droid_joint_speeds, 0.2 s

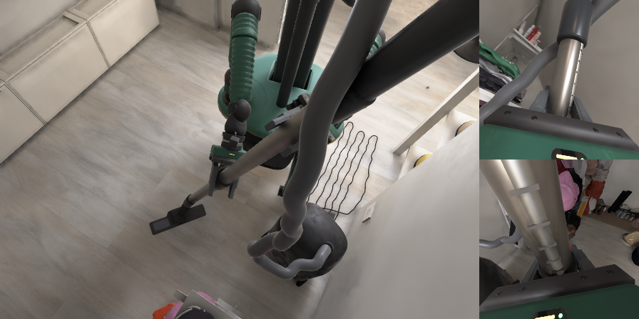R joints 21 -5 37 123 128 -10 37, 567 -91 674, 82 6 -57, 29 -90 33, 55. L joints -16 -6 -6 96 -35 -32 -121, 580 35 1088, 79 -44 43, -59 -74 32, 43. Torso joints 134. Base. Camera 865 30 1514, -45 -11 -88, -30 95 4

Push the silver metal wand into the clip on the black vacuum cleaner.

[-0.15, 0.52, -0.01, -0.53, 1.01, 0.04, -1.24, 0.58, 0.24, 0.33, -0.36, -0.36, -0.78, -0.75, 0.93, 0.66, 0.000, 0.000, 0.000, 0.00]
